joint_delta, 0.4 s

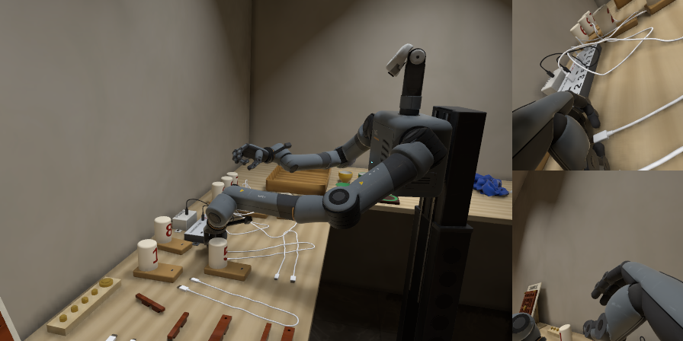R joints 12 54 -28 118 25 -3 76, 591 -107 261, 33 87 -37, 82 -7 57, 34, tips 17 22 124, 26 72 125, 6 72 125, -13 40 67. L joints 51 31 -45 63 82 -60 -47, 669 103 -1, 0 0 -100, -32 95 0, 11, tips 17 -27 107, 26 -66 109, 6 -44 75, -13 -40 67. Torso joints 694. Base. Camera 553 1278 607, 0 -97 -26, -100 0 3

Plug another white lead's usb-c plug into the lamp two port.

R501500499499500500500500t500500500i500500500m500499500r500500500 L500498499496500501498491t500495500i500508500m500500500r500501499
